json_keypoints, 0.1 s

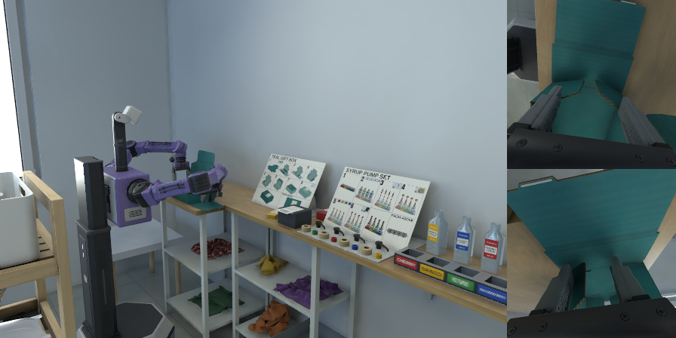R 471 -136 31, 0 57 -82, -100 -1 0, 55. L 461 148 82, 0 -6 -100, 100 -2 0, 83. Base. Camera -615 -1943 602, 60 77 -19, 79 -62 0
{"right": {"points": [471.4, -204.5, 129.7, 508.7, -135.5, 31.4, 433.3, -136.1, 31.3]}, "left": {"points": [461.1, 155.0, 202.3, 512.4, 147.4, 82.4, 409.2, 149.2, 82.6]}, "base": [0.0, 0.0, 0.000]}

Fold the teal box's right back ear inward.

{"right": {"points": [461.5, -179.2, 129.8, 498.5, -110.3, 31.3, 423.1, -111.0, 31.2]}, "left": {"points": [463.9, 154.8, 192.0, 514.1, 147.9, 71.4, 410.1, 149.5, 72.9]}}
